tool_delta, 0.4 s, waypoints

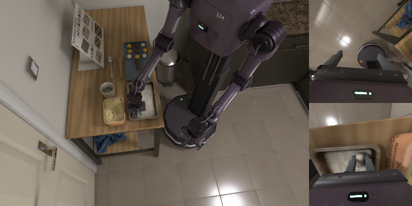R -104 1195 587, 0 100 0, -99 0 -12, 27. L 205 1089 368, 1 100 0, -68 0 73, 110. Base. Camera 2014, 1 87 49, 100 -1 0

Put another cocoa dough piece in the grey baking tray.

R499500499500500500512 L500500500500500500500 B500500500
